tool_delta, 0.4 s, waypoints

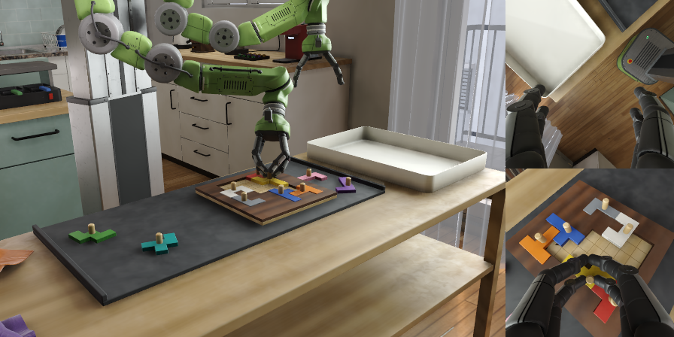R 33 429 1248, -11 80 -58, -98 0 18, 0, tips 18 -8 146, 18 5 146, -18 13 147, -18 -12 147. L 205 269 1656, 3 99 -12, -100 4 6, 126, tips 18 74 147, 18 -74 147, -18 -74 147, -18 74 147. Base. Camera 484, -1 32 95, 100 2 0

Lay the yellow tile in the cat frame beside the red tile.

R503500495500500500533t500483500i500520500m500511500r500488499 L500500500 B500500500
